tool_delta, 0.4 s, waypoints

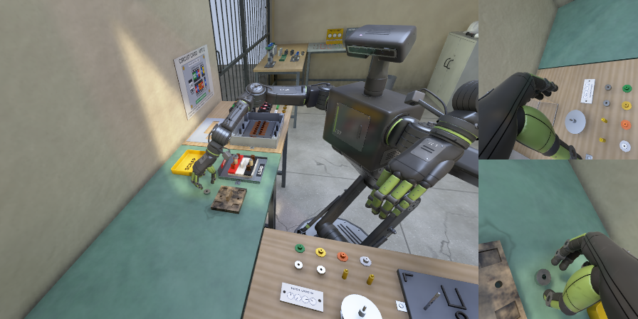R -195 632 730, 1 100 1, -92 2 -40, 38, tips 15 20 124, 24 73 125, 6 73 125, -10 40 65, -21 39 60. L 298 366 344, 0 100 0, 93 0 36, 96, tips 15 12 123, 21 -106 124, 4 -106 125, -13 -107 122, -28 -104 102. Base. Camera 1537, -5 58 81, 100 8 0

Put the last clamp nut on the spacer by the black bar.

R501507515497501477501t500500500i501500500m500500500r500500501l501500500 L501501499 B500500500
